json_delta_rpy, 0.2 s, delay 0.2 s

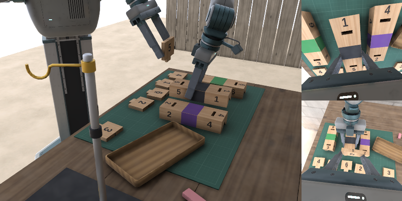R 533 281 1009, 37 39 -84, 67 -74 -5, 74. L 592 362 875, -19 -19 -96, 71 -71 0, 70. Camera 1365 -67 1278, -84 30 -45, 34 94 0

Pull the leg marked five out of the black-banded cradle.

{"right": {"position": {"x": 28.2, "y": -12.4, "z": -11.4}, "rotation": {"roll": 3.3, "pitch": 4.7, "yaw": -6.1}, "grip": 0.50}, "left": {"position": {"x": -0.2, "y": 0.5, "z": -4.4}, "grip": 0.47}}
